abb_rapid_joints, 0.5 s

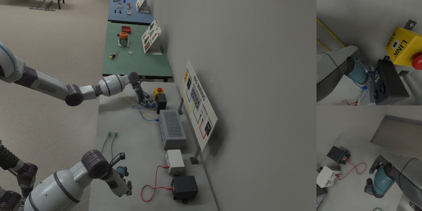R joints 69 35 -46 102 46 -86 125, 792 -97 969, 22 70 -67, 42 -69 -58, 8, tips 24 38 133, 26 79 136, 9 54 92. L joints 55 25 30 57 46 -86 118, 842 600 842, 85 -51 -13, 19 7 98, 0, tips 21 -44 153, 24 -71 155, 9 -55 78. Torso joints 493. Base. Camera 858 -610 1885, 2 76 -65, 99 9 14
T_ROB_R: MoveAbsJ [68.7,35.5,-46.0,102.4,45.6,-85.8,125.0], vmax, fine, tool0;
T_ROB_R: g_MoveTo 8.3;
T_ROB_R: Set_thumb [24.2,37.8,133.3];
T_ROB_R: Set_index [26.0,79.1,135.7];
T_ROB_R: Set_middle [8.9,53.9,92.5];
T_ROB_L: MoveAbsJ [54.9,24.8,29.9,57.2,46.0,-85.9,117.9], vmax, fine, tool0;
T_ROB_L: g_MoveTo 0.0;
T_ROB_L: Set_thumb [21.0,-43.5,153.0];
T_ROB_L: Set_index [24.1,-71.4,155.2];
T_ROB_L: Set_middle [8.8,-55.5,78.5];
Set_torso [492.6];
Set_base [0.0,0.0,0.0];

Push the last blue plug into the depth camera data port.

T_ROB_R: MoveAbsJ [68.7,35.4,-46.1,102.1,45.6,-85.8,124.9], vmax, fine, tool0;
T_ROB_R: g_MoveTo 8.1;
T_ROB_R: Set_thumb [24.3,37.5,133.3];
T_ROB_R: Set_index [26.6,79.4,135.8];
T_ROB_R: Set_middle [8.9,53.9,92.6];
T_ROB_L: MoveAbsJ [57.0,25.2,29.7,53.6,46.3,-85.1,117.0], vmax, fine, tool0;
T_ROB_L: Set_thumb [23.8,-65.1,145.4];
T_ROB_L: Set_index [28.4,-47.9,145.7];
T_ROB_L: Set_middle [8.7,-55.3,79.1];
Set_base [-0.1,-0.1,0.0];
